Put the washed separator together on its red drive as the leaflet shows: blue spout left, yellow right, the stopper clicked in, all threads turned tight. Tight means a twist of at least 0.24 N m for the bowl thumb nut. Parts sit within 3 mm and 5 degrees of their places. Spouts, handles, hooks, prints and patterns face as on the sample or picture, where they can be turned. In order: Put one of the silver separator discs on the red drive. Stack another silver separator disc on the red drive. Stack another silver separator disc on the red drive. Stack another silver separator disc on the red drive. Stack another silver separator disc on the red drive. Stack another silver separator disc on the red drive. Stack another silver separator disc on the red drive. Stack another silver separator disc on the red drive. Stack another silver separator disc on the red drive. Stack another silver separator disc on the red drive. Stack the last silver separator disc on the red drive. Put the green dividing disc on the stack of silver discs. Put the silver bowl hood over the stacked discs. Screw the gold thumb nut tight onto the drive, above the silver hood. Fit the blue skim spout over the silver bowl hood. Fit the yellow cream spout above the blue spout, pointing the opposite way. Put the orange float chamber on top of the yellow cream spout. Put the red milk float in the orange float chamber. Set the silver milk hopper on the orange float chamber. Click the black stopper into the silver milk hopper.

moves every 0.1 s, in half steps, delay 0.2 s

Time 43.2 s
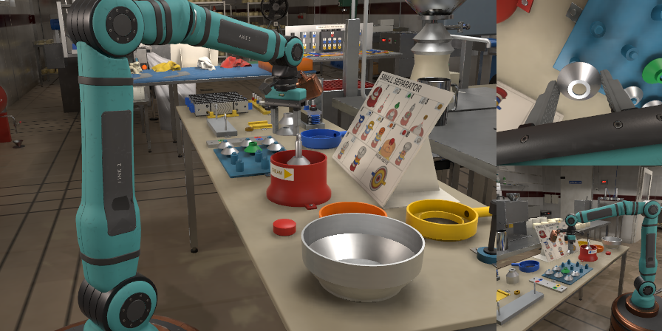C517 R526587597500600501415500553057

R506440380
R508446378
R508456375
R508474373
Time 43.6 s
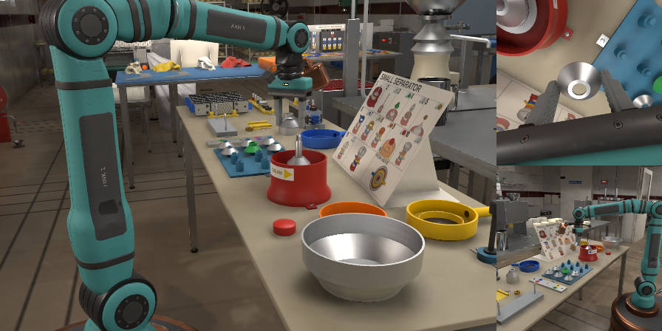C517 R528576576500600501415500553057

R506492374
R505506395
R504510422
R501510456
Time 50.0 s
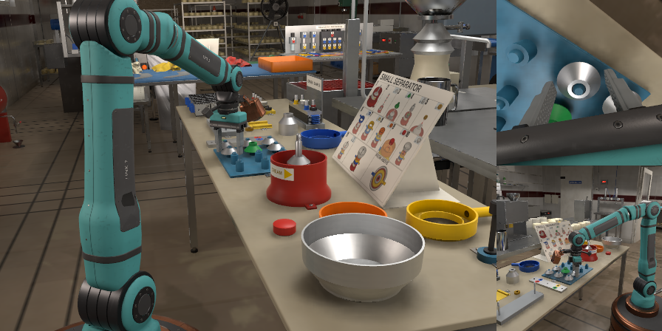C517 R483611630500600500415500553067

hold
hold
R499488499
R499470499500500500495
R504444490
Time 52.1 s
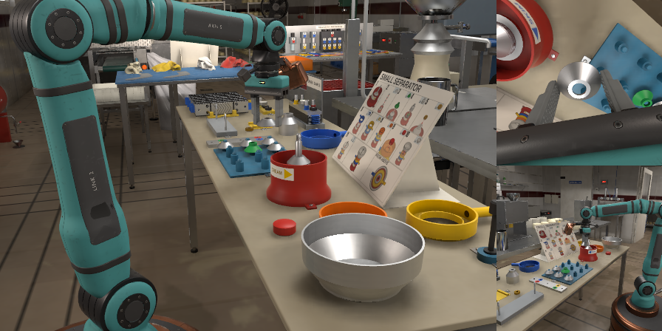C517 R515575574500600501415499553057

R560494388
R554506399
R543512422
R528510449
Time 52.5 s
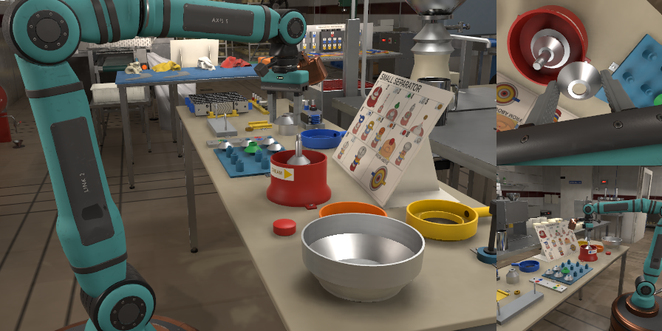C517 R525572555500600501415499553057

hold
R504502490
hold
hold
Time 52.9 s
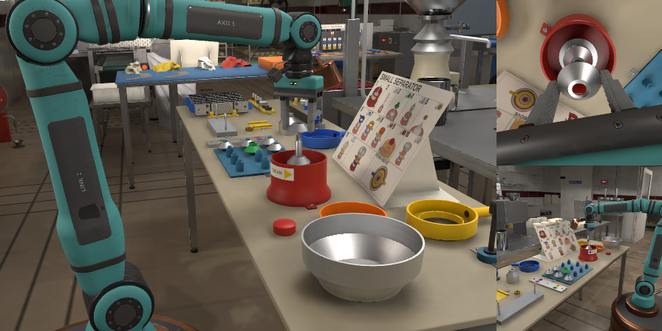C517 R530574546500600500415500553057

hold
R497512500
R497526500
R497550500
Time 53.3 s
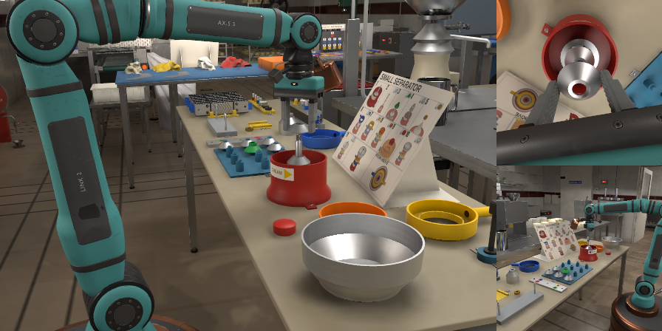C517 R530575546500600500415500553057

R497566500
R499574499
R499570499
R499554499
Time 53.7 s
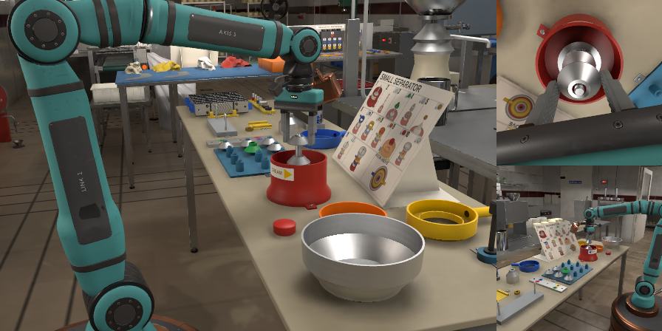C517 R530585547500600500415500553057

R497536500
R497518500
R499506499500500500510
hold
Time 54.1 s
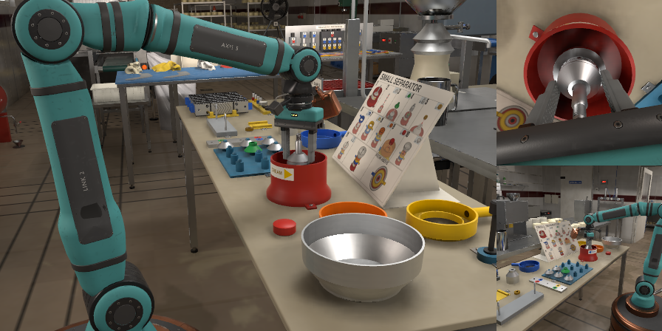C517 R530593547500600500415500553057

R499498499
hold
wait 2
R497476500
R499452501
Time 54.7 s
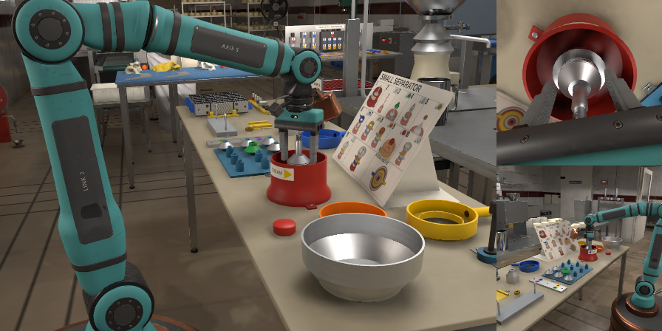C517 R530593546500600500415500553067

R499416504
R497396514
R493410550
R489444588
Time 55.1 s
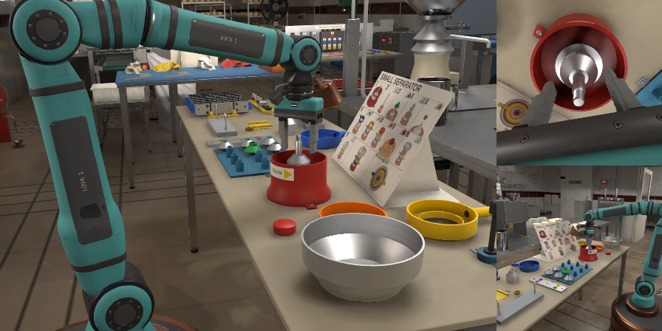C517 R530582547500600500415500553067

R488484617
R487510630
R484524633
R485528634503502500500
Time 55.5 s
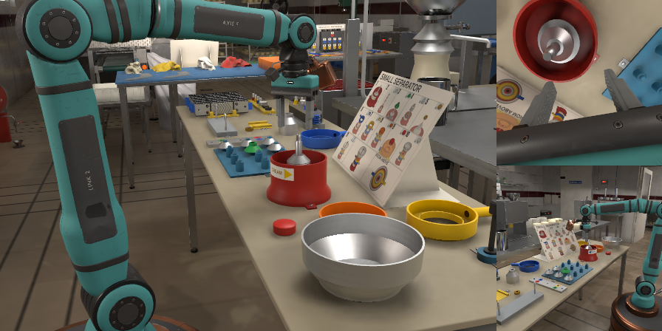C517 R528576565500600499415500553067

R485528634
R485528634
R485528634
R484528633
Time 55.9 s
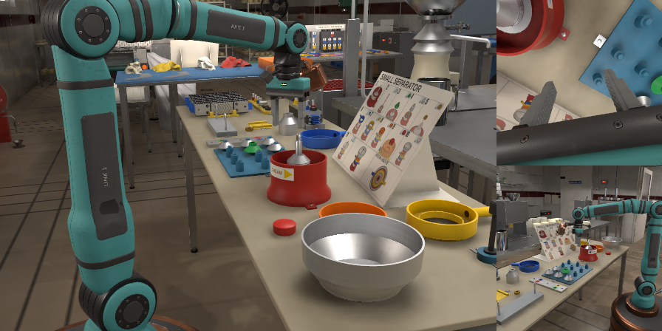C517 R526581589500600500415500553067

R484528633
R485528634
R485528634
R485532632
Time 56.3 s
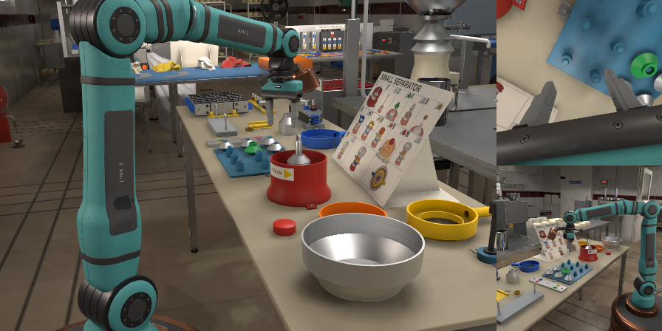C517 R523586612500600500415500553067

R487546622
R489562605
R493568569
R495562534
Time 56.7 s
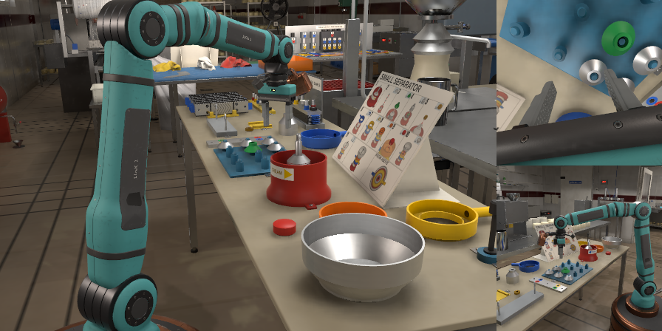C517 R521593634500600500415500553067

R497538509
hold
hold
hold
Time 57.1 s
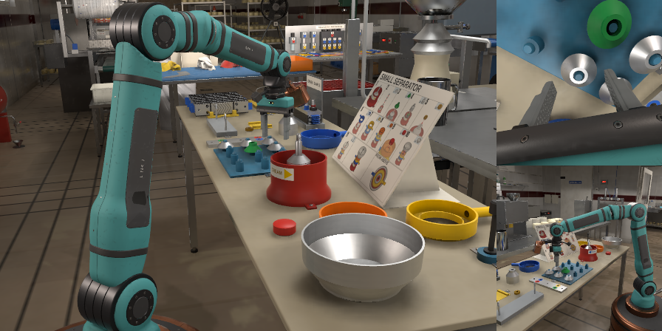C517 R520602639500600500415500553067

R500514497
R500532497
R500544497
R500542497
R500528497
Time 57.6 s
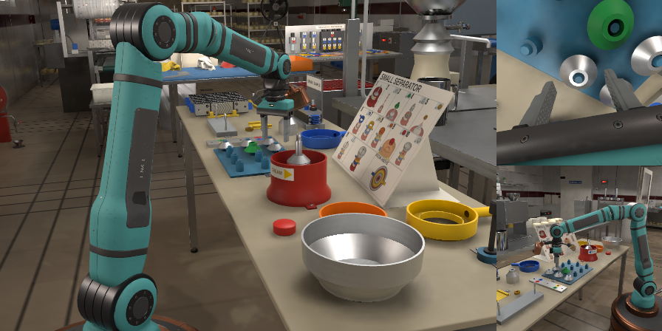C517 R520606639500600500415500553067

hold
hold
hold
R499496499500500500487
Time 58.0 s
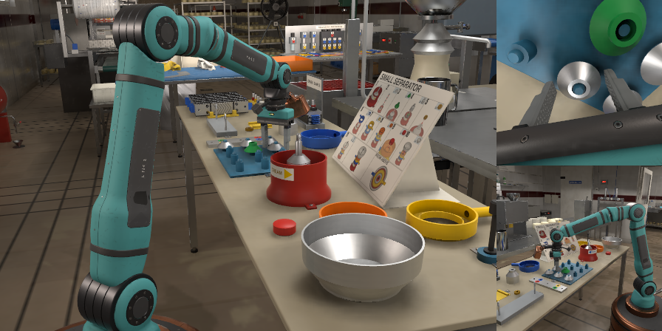C517 R521611639500600500415500553067

hold
hold
hold
R500486497
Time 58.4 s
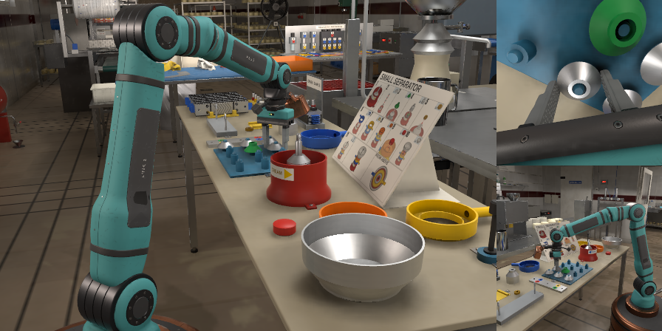C517 R520611639500600500415500553057

R500466497500500500495
R500440483
R503418460
R507412428
R509422400
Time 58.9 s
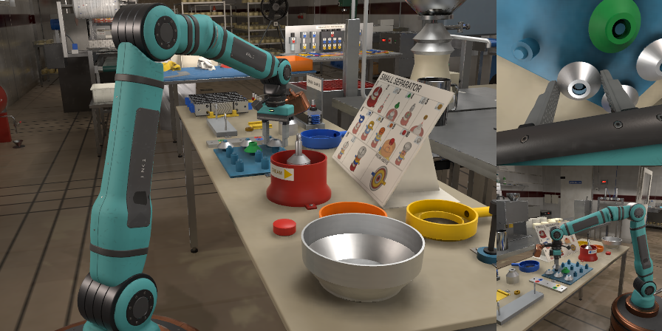C517 R521604638500600500415500553057

R512438380
R512446371
R512450368
R512450368
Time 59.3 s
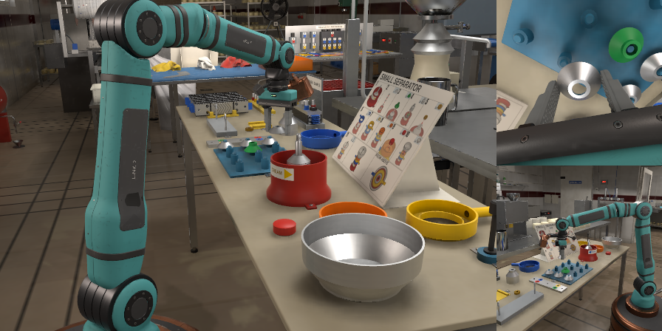C517 R522592621500600501415499553057

R512450368
R512450368
R512450368
R512448368
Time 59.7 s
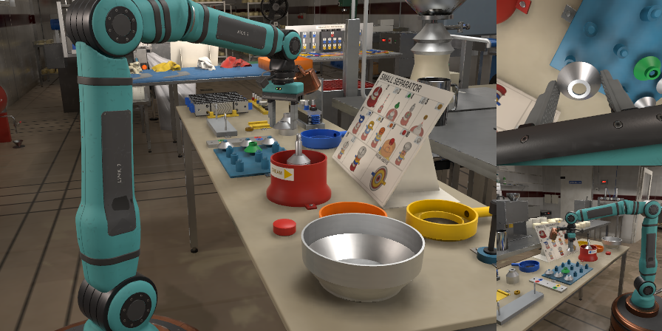C517 R525583598500600501415499553057

R512452368
R513458367
R512470366
R513486364
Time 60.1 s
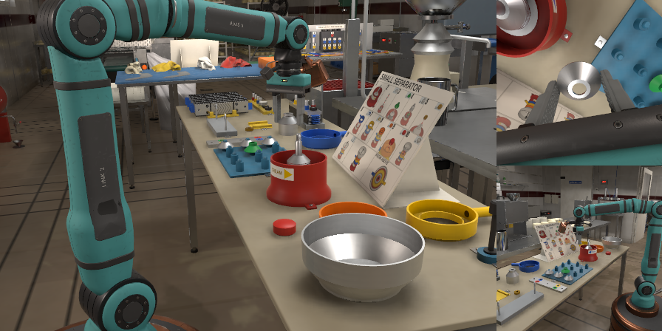C517 R527575575500600501415499553057

R509502377
R508512401
R505512435
R503506466
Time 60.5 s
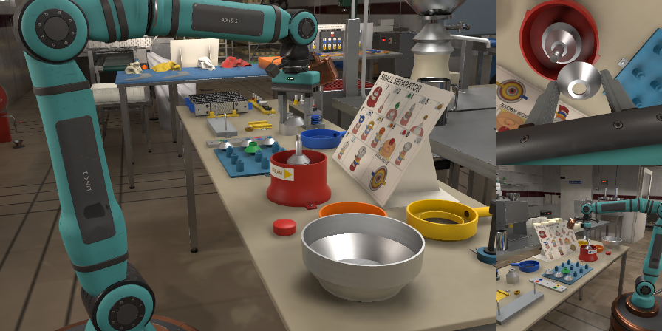C517 R529573553499600501416499554057

hold
hold
hold
R500512500
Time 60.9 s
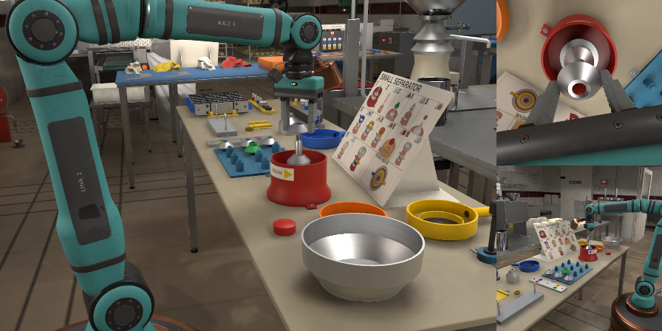C517 R530574546500600500415500553057

R500526500
R499548501
R497564500
R497572500
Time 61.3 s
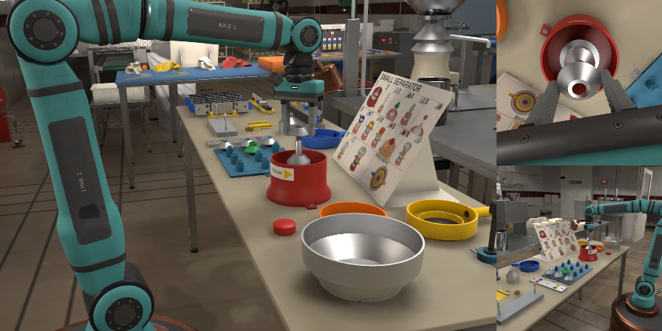C517 R530578547500600500415500553057

R499568499
R499552499
R499534499
hold
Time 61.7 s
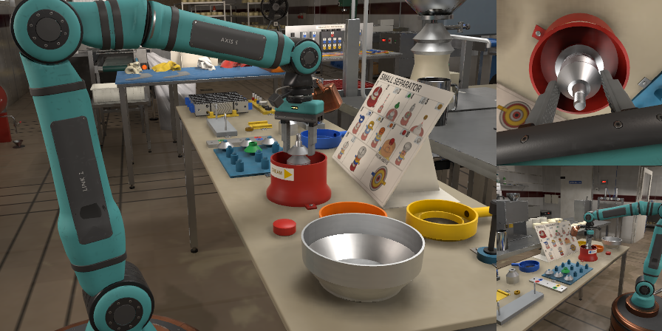C517 R530590547500600500415500553057

R499504499501500499510
hold
hold
hold
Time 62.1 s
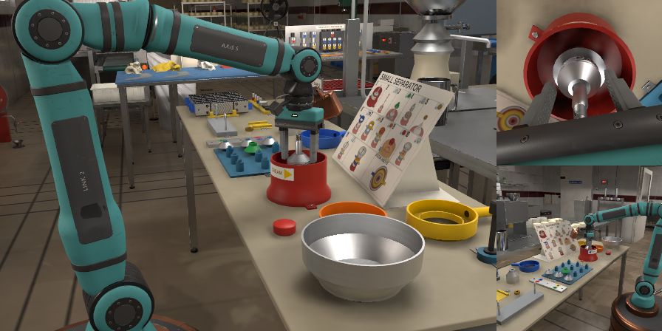C517 R530593546500600500415500553067

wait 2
R497476500
R499452501
R494414506
R490394516
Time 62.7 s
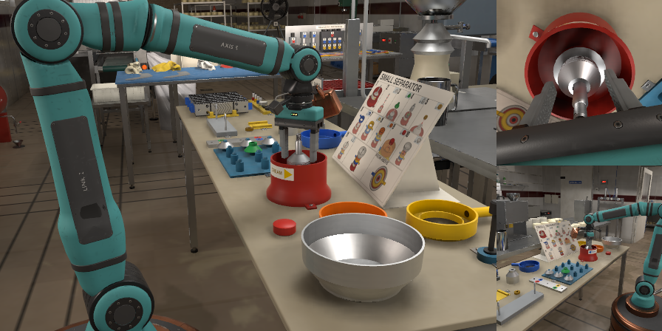C517 R530589547500600501415500553067

R475402548
R460430581
R444464608
R439486619
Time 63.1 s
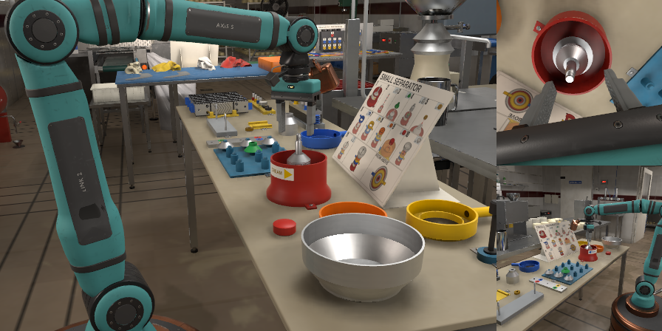C517 R527573554500600501415500553067

R437496623
R436500625
R436500625
R436498625
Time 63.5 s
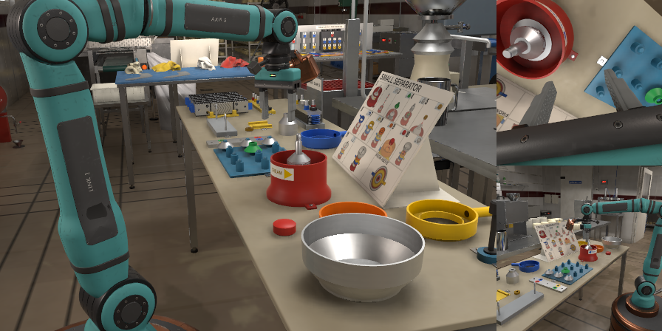C517 R516572575500600500415500553067

R436500625
R436500625
R437500623
R437500623
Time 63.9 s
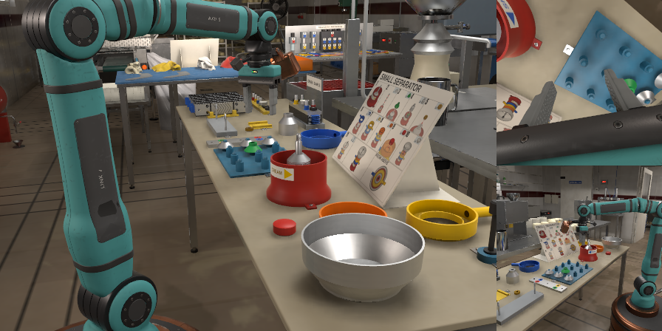C517 R505572597501600500415501553067

R437500623
R436500625
R437500626
R439500625500498500500
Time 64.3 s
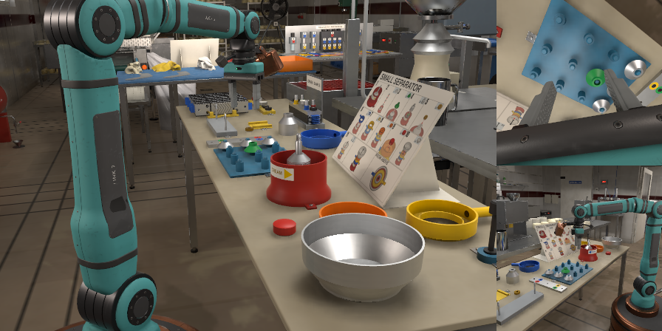C517 R494572619501600500415501553067

R439506622
R441518616
R451552592501500501500
R466590562
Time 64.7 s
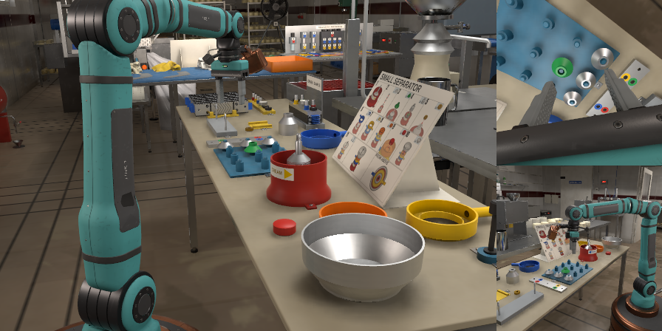C517 R483573640501600499415501553067

R483618531
R494626511
R497608500
R499582496
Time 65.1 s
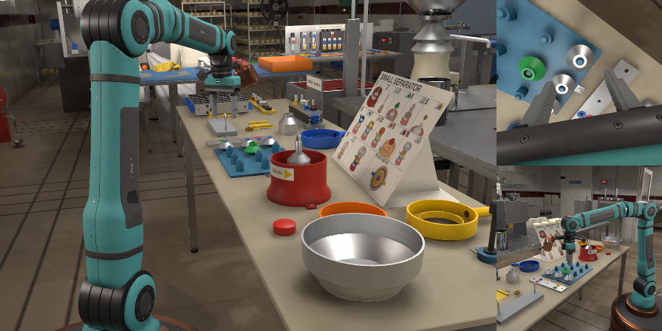C517 R479591649500600499415501553067

R499546496
hold
hold
hold
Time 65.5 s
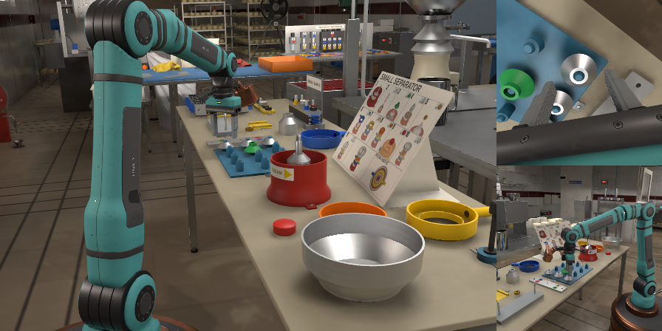C517 R479602649500600500415500553067

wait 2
R500514500
R500530500
R500542497
R499542496
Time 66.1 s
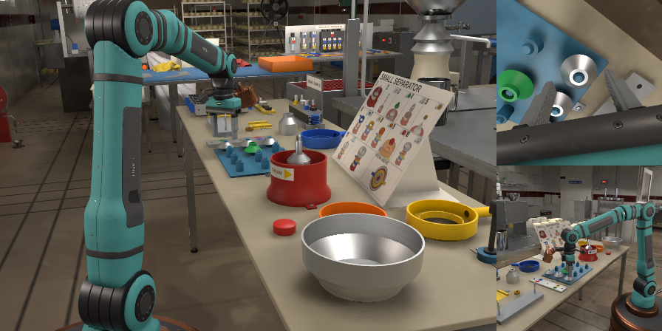C517 R479605649500600500415500553067

R499528496
R500512497
hold
hold
